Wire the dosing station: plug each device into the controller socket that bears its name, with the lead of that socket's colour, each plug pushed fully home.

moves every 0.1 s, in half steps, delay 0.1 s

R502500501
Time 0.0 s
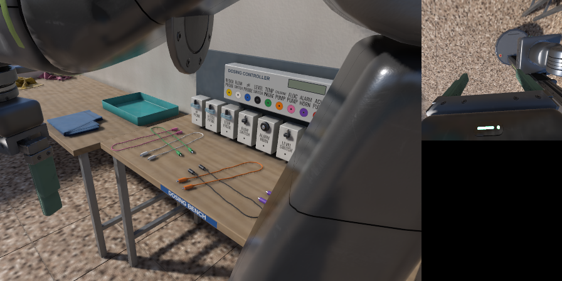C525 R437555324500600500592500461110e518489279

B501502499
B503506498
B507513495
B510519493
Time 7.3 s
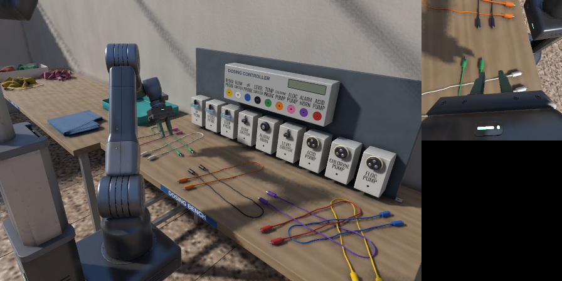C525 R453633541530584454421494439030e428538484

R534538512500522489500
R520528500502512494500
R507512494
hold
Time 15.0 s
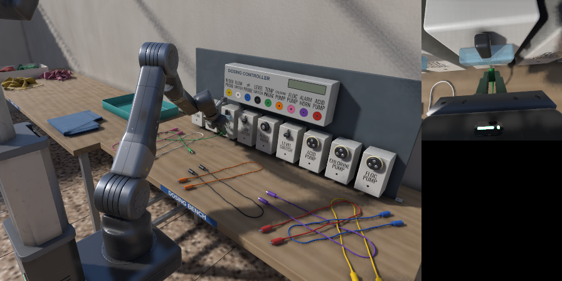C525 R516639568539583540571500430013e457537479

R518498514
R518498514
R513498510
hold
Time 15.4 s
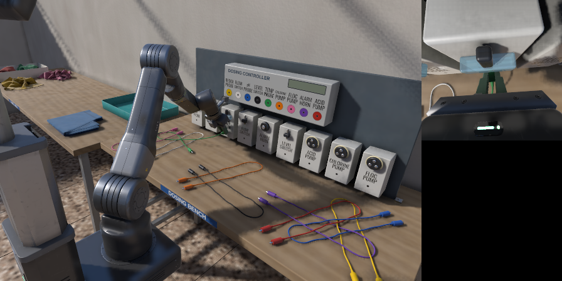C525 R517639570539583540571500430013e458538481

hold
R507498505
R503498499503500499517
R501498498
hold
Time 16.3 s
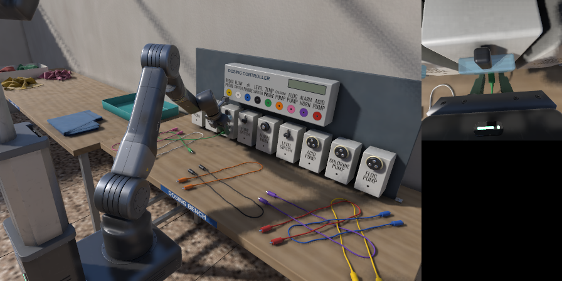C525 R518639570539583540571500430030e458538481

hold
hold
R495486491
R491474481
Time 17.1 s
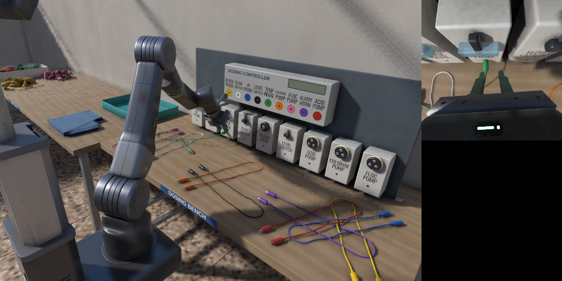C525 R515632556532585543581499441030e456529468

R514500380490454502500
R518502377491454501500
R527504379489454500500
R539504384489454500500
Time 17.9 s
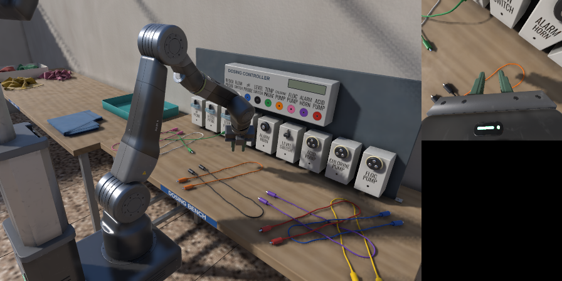C525 R532633507499589545600498506030e469522444

R561504393502452505500
R561504393502452505500
R561504393505452504500
R559506392507452505500
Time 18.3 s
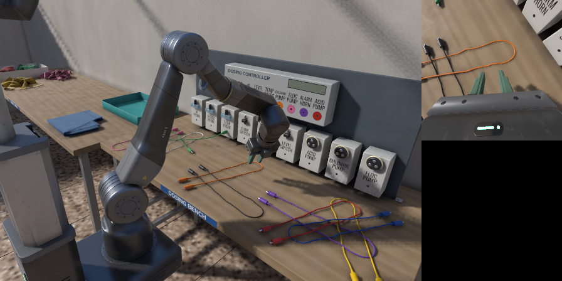C525 R543634486482588543593502536030e481525440

R558508394507452503500
R555510397507452503500
R546512407508456506500
R537514424508462506500
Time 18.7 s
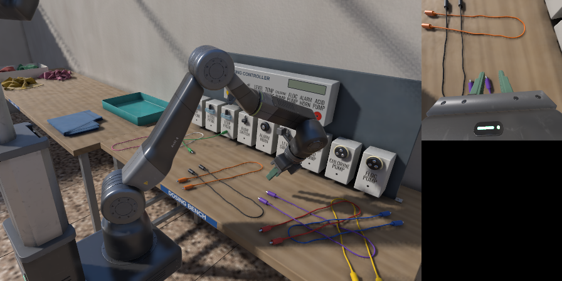C525 R557637461461584538572501569030e502536433

R518518453506472502500
R502520479502484501500
R496514494502492501500
R498504499500498500500
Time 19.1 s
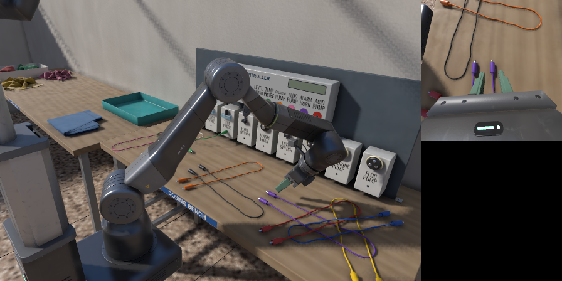C525 R560641455455582535561500579030e508541431

hold
hold
hold
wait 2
R495498502
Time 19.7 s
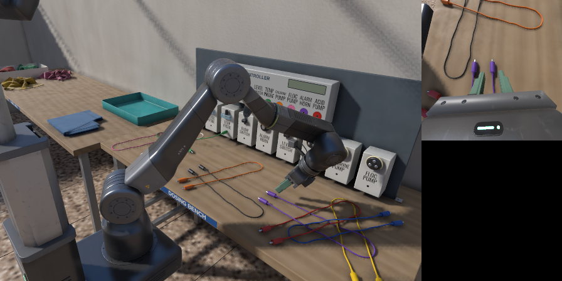C525 R560641455455582535561500579030e508541431

hold
hold
hold
R494508504500502500500
R490520509500506500500
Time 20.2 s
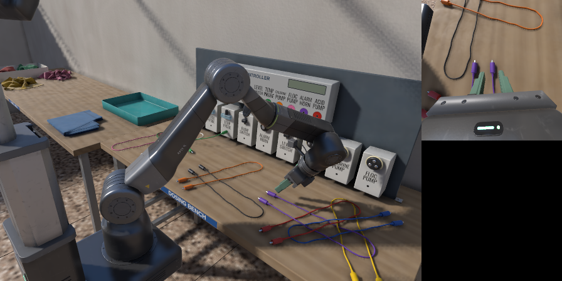C525 R560641455455582535561500579030e508541432

R483534514500506500500
R477540518500506500500
R480536517
R485524511
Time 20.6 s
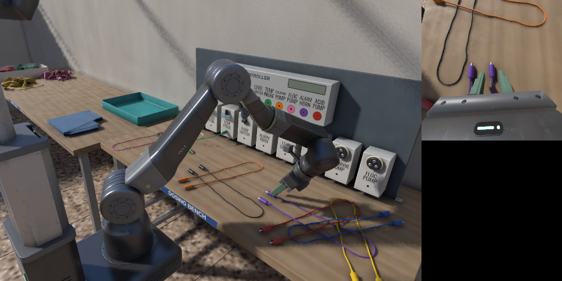C525 R556649459456582537565501576030e509543434

R490510504
hold
R497500501
R497500501500500500469
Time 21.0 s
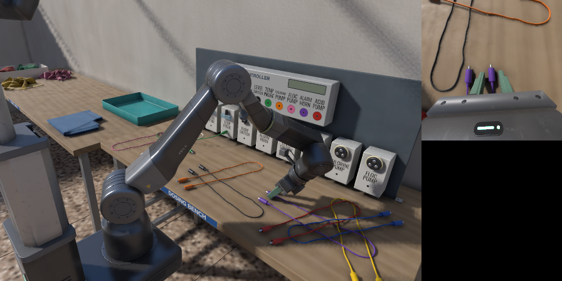C525 R555651459456582537565500576030e509543434

hold
hold
hold
hold
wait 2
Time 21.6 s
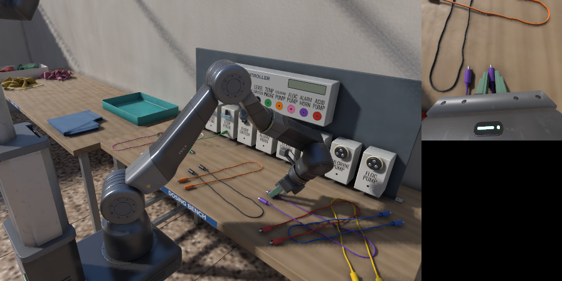C525 R555651460456582537565500576013e509543434

hold
R497484501
R496468505498504499500
R494452524497522497500
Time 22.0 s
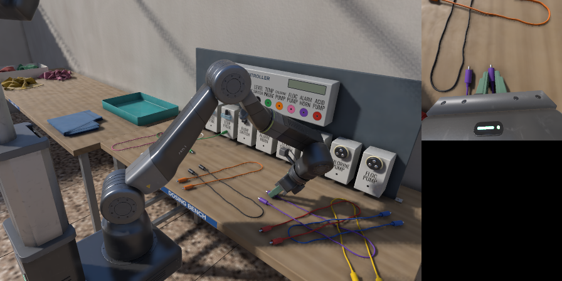C525 R555649460456582537565501576013e507541434

R489446547495542496500
R485446570493558495500
R484450584493570497500
R482454592493576497500
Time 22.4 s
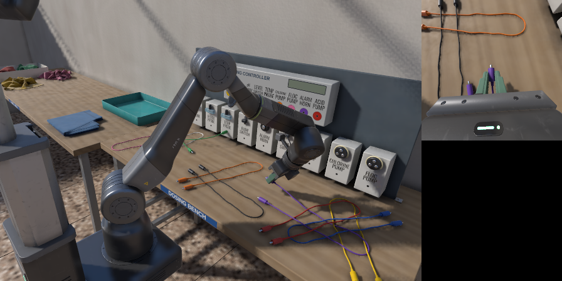C525 R553638471473585545587501549013e492530435

R482458594495578496500
R480468598498578495500
R480480598500578496500
R482492594502574494500
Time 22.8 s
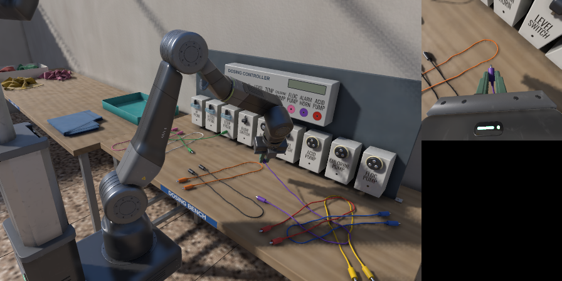C525 R550631490500587550600500500013e478524438

R486500590505568493500
R491508583509560495500
R496514576509552495500
R502526566509542495500
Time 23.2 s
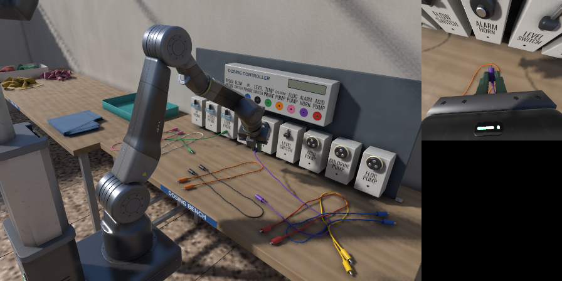C525 R547631512531584544585497447013e468523449

R505538554510532498500
R511534541509522499500
R515522532506512501500
R512508518
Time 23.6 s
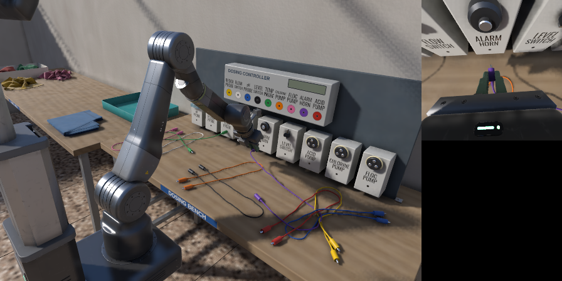C525 R548638522540582541573499431013e471527457

R507502505
hold
hold
hold
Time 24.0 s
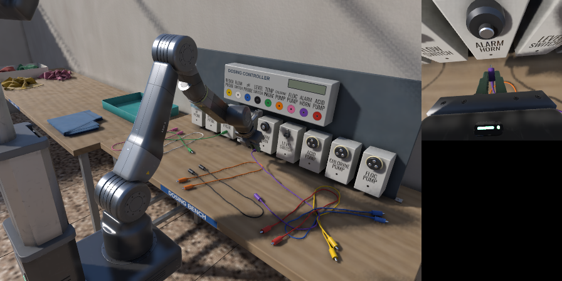C525 R550639525541581542572500430013e472529459

hold
hold
R499498497
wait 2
R507498505
R514498513499502502500
R517500516
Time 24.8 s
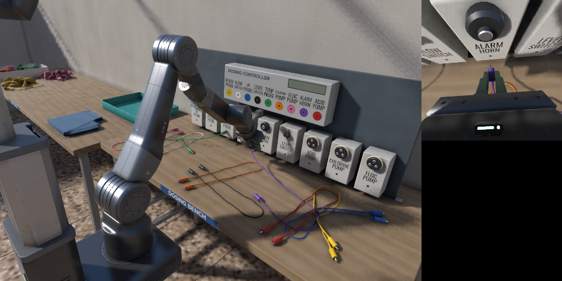C525 R551639526541581542571500430013e473529459

R517498516500500500500
R514496513
R511498511
R512500512
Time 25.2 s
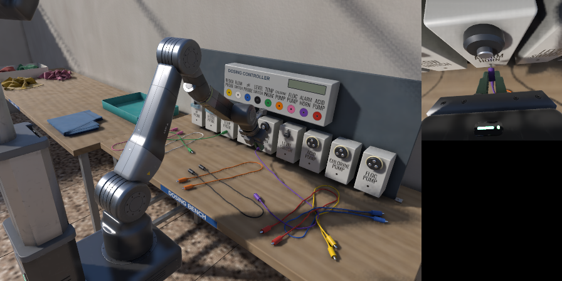C525 R555639529540582541571500430013e475531462

R513498514
R518498519
R518500519
R515500515
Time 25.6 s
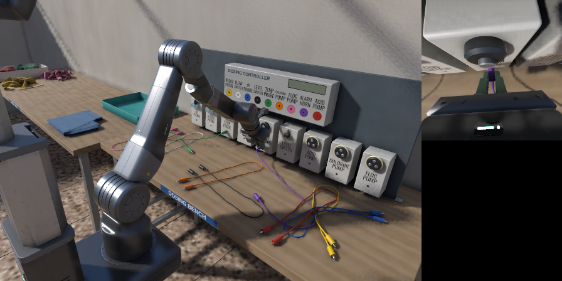C525 R556639531539583540571500430013e476533463

hold
hold
R507498505
R502500501503500497517
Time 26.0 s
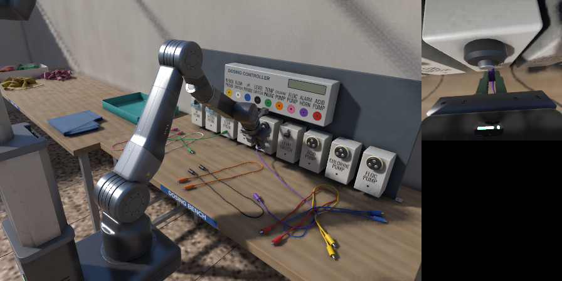C525 R556639531539583540571500430013e477533464

R500498500
hold
R501500498
hold
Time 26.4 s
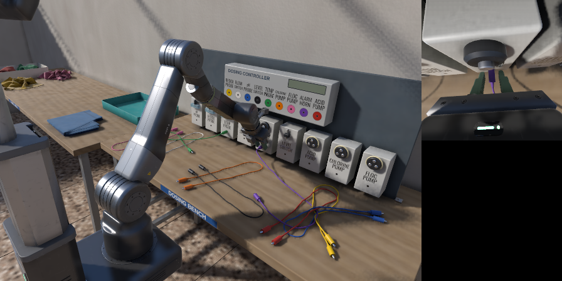C525 R557639531540582541571500430030e476533463

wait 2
R498498499
hold
R498496499
R494486493
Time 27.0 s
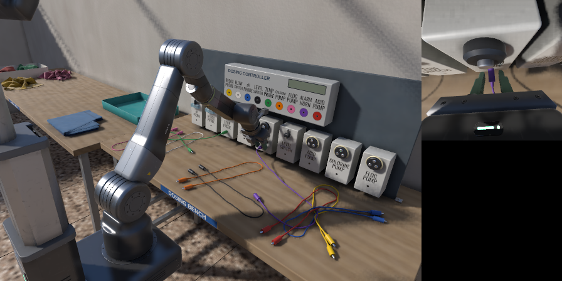C525 R557639531540582541571500430030e476533463

R487476484500498500500
R482466462497492501500
R481466438495486502500
R485478413492474503500
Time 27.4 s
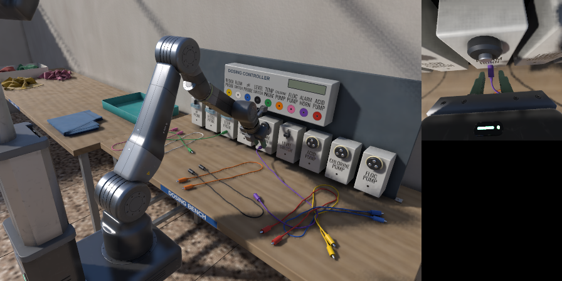C525 R555635527539582542573500431030e473529459

R487494399490462502500
R487502388490458504500
R485502381491456505500
R485504376494454504500
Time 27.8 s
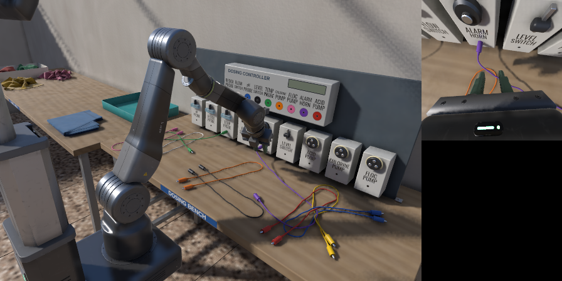C525 R551632506527586544587498451030e472523446

R484506374494452504500
R484506374497452503500
R483508376498452504500
R483510376501452503500
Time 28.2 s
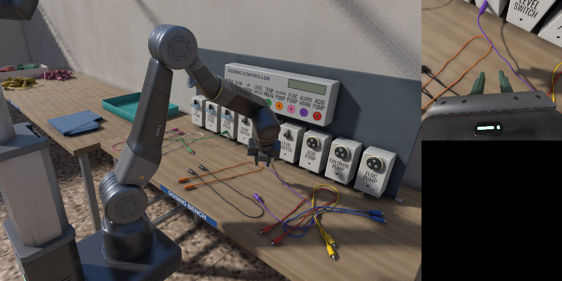C525 R548633480509587548599499484030e474521433

R482512379502454501500
R483514393502456501500
R485518413503462503500
R487524449501474503500
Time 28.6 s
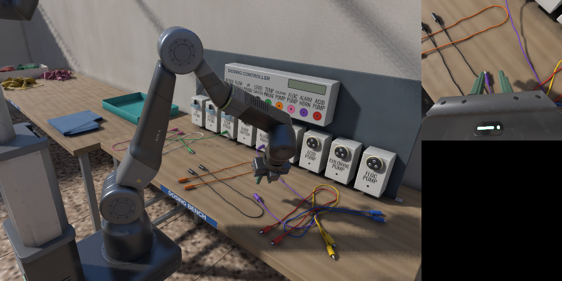C525 R545636454491586550598499518030e480522424

R489526480500486500500
R493516497500494500500
hold
hold
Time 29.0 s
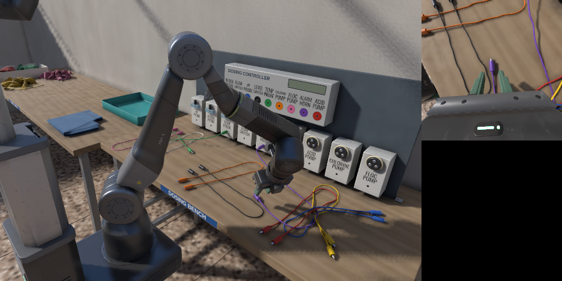C525 R543640448484586549595500531030e485525422

R498498499
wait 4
R497498501
R497498503
hold
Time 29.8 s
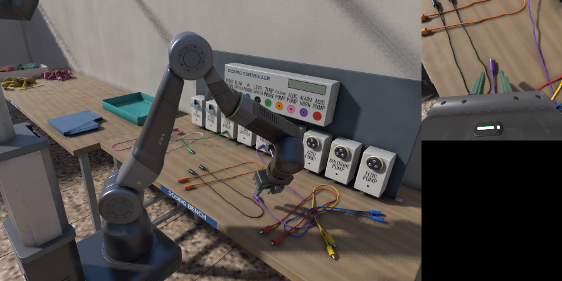C525 R543640448484586549595500531030e485525422

hold
hold
R495504507500500500492
R494508515
R491512522500498500500
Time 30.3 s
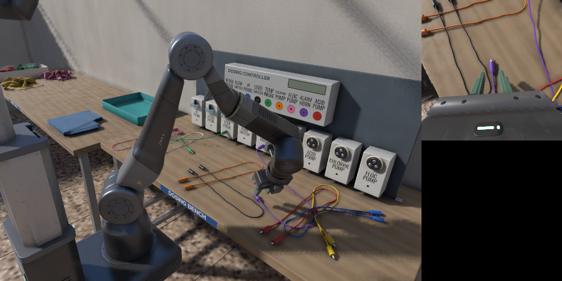C525 R543641449484586549595500531030e485525423

R488516528
R489520530
R490522528
R490524524
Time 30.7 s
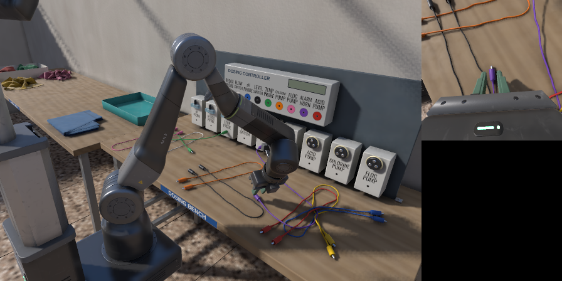C525 R541645455483586549595500532022e487526426

R491526520
R493522517
R493516510
hold
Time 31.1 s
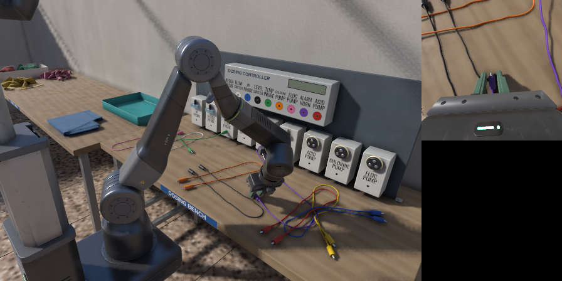C525 R540650459483586549595500532022e489528428

R497500501
R499498502498500499496
hold
R498498499
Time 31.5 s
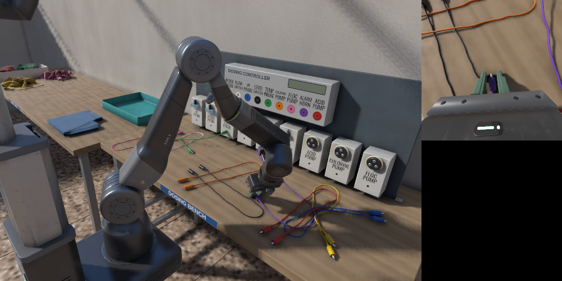C525 R539651459483586548595500532022e490528429

R500500489
R503500482
R505500478
R505500478
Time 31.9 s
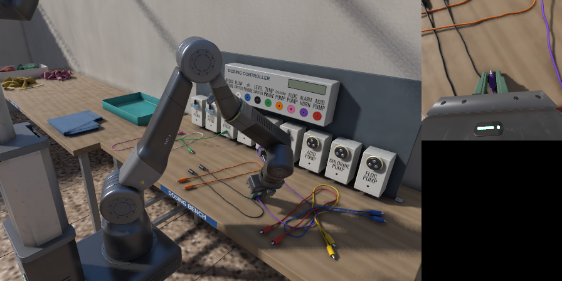C525 R540651457484586548595500532018e490528428

R502500486500500500500
R501500494
hold
R499500497500500500482
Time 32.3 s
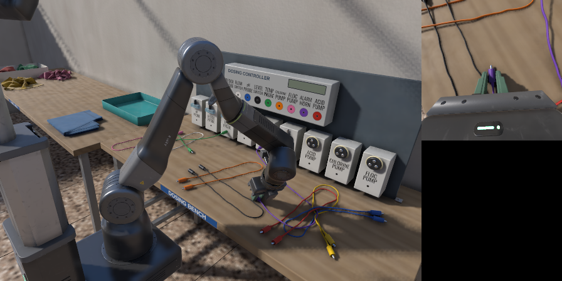C525 R541651455483586549595500532018e491528427

hold
hold
hold
hold
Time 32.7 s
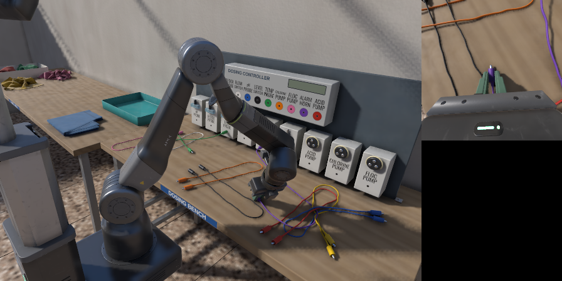C525 R541651454483586549595500532013e491528427

hold
R499486502
R503468503498502499500
R511444515498514499500
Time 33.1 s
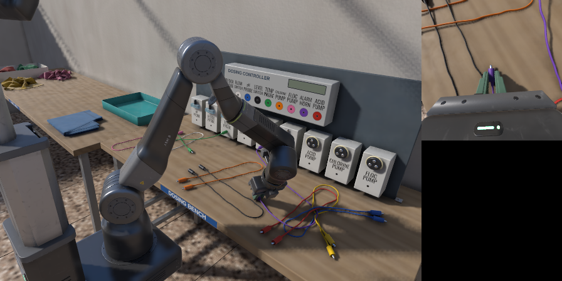C525 R541649455483586549595500532013e490528427

R524426530497526501500
R541410548497540501500
R553404559497550501500
R557400565498554499500
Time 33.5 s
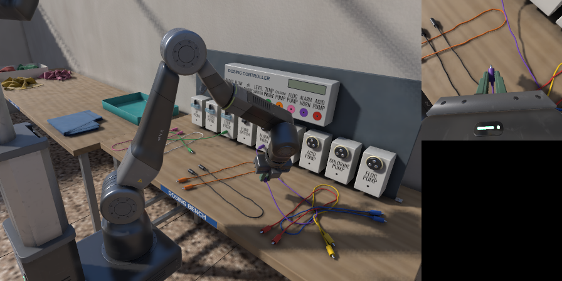C525 R548633462494587549600501509013e481523427

R556400567500554500500
R556400567501556498500
R559402566501556498500
R559402566503556497500
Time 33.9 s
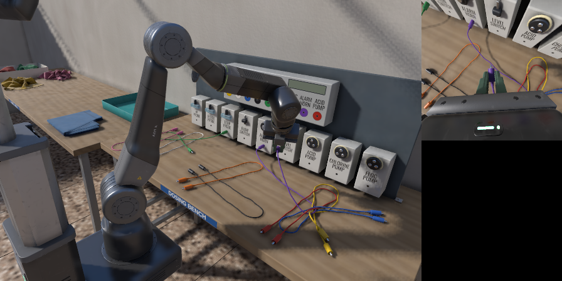C525 R561611477515587547595501468013e471520429

R559406566503554497500
R553420564503548497500
R547440557503540497500
R538464542503524497500
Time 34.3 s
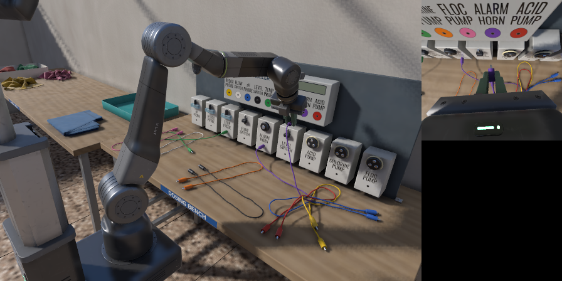C525 R574592491532586539577500436013e470520435

R527484529502510496500
R513494514501504498500
hold
hold
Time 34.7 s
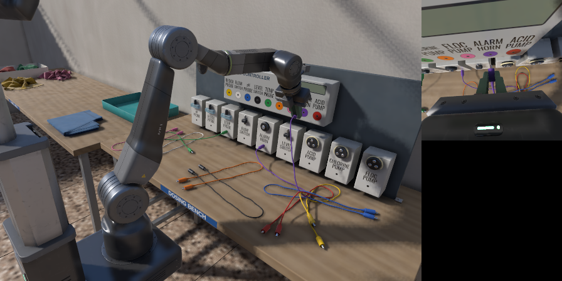C525 R579589497537585537571500429013e473522439

hold
hold
hold
hold
